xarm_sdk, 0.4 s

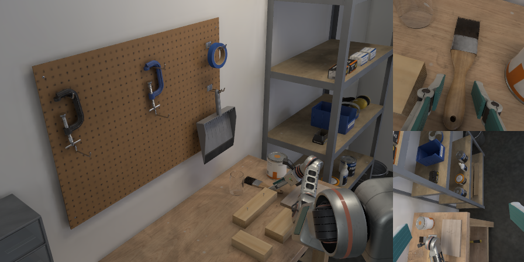R 426 -288 651, 68 0 -73, -45 -78 -42, 144. L 776 260 28, 46 54 -71, 76 -65 0, 45. Camera -839 732 1176, 89 -5 -44, -7 -100 -4
right.set_servo_cartesian([426.3, -288.4, 651.2, -150.0, -32.4, -47.2])
right.set_gripper_position(849)
left.set_servo_cartesian([775.9, 259.8, 28.1, 180.0, -45.0, 49.5])
left.set_gripper_position(267)

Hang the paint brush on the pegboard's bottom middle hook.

right.set_servo_cartesian([426.2, -288.7, 651.1, -150.0, -32.3, -47.2])
right.set_gripper_position(850)
left.set_servo_cartesian([777.7, 261.2, 23.5, 179.8, -44.9, 49.5])
